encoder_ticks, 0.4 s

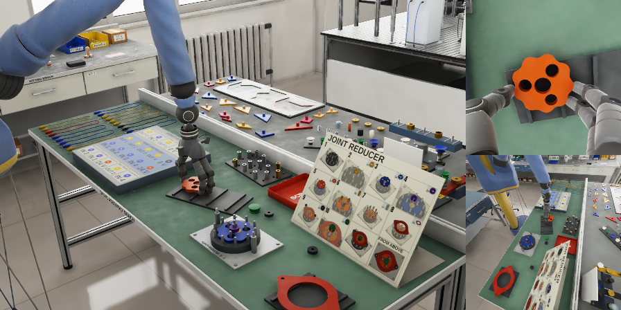R joints -22 128 -38 122 -20 4 -122, 391 -700 33, 0 0 -100, -49 -87 0, 99, tips 0 -64 177, 15 62 178, -15 54 178. Torso joints 693. Base. Camera -1157 -1422 905, 85 32 -41, 32 -94 -6
1799,3502,1614,3434,1816,2099,662,99,0,-64,177,15,62,178,-15,54,178,693,0,0,2048

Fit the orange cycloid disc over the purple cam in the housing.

1843,3522,1597,3445,1799,2124,798,84,0,-52,177,15,53,178,-15,44,178,692,0,0,2048
